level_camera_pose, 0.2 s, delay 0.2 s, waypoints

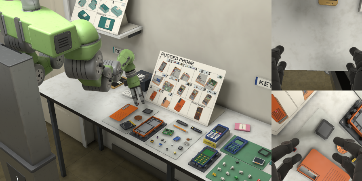R -11 1019 1635, 27 95 -18, 2 -20 -98, 66, tips 18 -41 144, 18 41 143, -18 41 143, -18 -41 143. L -316 913 1819, 0 100 0, 75 0 -66, 126, tips 18 74 147, 18 -74 147, -18 -74 147, -18 74 147. Base. Camera 1077, -2 50 86, 100 3 0
R497755659527595482502480402066t500500500i500500500m500500500r500500500 L421728705500600500575500434126t500500500i500500500m500500500r500500500 B500500500

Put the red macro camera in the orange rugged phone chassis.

R497754662527596489517484403035t500513487i500482487m500482487r500519487
